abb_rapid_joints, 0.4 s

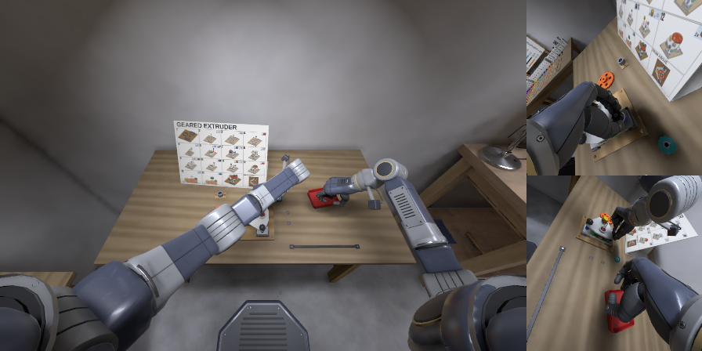R joints 62 45 -68 80 75 -82 -65, 481 -252 127, 0 0 -100, 34 94 0, 10, tips 17 29 107, 18 65 108, 6 43 74, -10 40 66, -21 39 60. L joints -30 56 -30 26 -3 -104 131, 526 3 69, 0 0 -100, -3 -100 0, 19, tips 15 -27 124, 24 -61 126, 6 -61 126, -10 -40 66, -22 -39 60. Torso joints 717. Base. Head 0 50. Camera 111 -2 733, 64 0 -77, 0 -100 0
T_ROB_R: MoveAbsJ [62.0,45.2,-68.0,79.7,75.1,-81.9,-65.4], vmax, fine, tool0;
T_ROB_R: g_MoveTo 9.8;
T_ROB_R: Set_thumb [17.3,29.3,106.8];
T_ROB_R: Set_index [17.6,64.9,108.2];
T_ROB_R: Set_middle [6.1,43.2,73.7];
T_ROB_R: Set_ring [-10.3,40.1,65.6];
T_ROB_R: Set_little [-21.4,38.9,59.9];
T_ROB_L: MoveAbsJ [-29.9,56.3,-30.3,25.7,-2.5,-104.0,130.5], vmax, fine, tool0;
T_ROB_L: g_MoveTo 19.2;
T_ROB_L: Set_thumb [15.2,-27.1,124.5];
T_ROB_L: Set_index [24.1,-61.5,125.8];
T_ROB_L: Set_middle [5.8,-61.3,125.9];
T_ROB_L: Set_ring [-10.0,-40.1,66.3];
T_ROB_L: Set_little [-21.7,-38.8,59.7];
Set_torso [716.5];
Set_base [0.0,0.0,0.0];
Set_head [0.0,50.0];

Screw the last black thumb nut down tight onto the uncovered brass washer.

T_ROB_R: MoveAbsJ [62.0,45.2,-68.1,79.9,75.0,-81.9,-65.3], vmax, fine, tool0;
T_ROB_R: Set_thumb [17.3,29.0,106.8];
T_ROB_R: Set_index [17.6,64.6,108.1];
T_ROB_R: Set_middle [6.0,43.3,73.9];
T_ROB_R: Set_ring [-10.4,40.2,65.5];
T_ROB_R: Set_little [-20.7,38.9,60.0];
T_ROB_L: MoveAbsJ [-21.9,46.7,-40.6,47.2,-5.2,-102.4,113.1], vmax, fine, tool0;
T_ROB_L: g_MoveTo 2.6;
T_ROB_L: Set_thumb [15.5,-39.0,122.2];
T_ROB_L: Set_index [23.1,-54.5,123.8];
T_ROB_L: Set_middle [5.8,-59.1,124.0];
T_ROB_L: Set_ring [-10.0,-40.2,62.1];
T_ROB_L: Set_little [-20.5,-38.8,56.5];
Set_base [0.1,0.0,0.0];
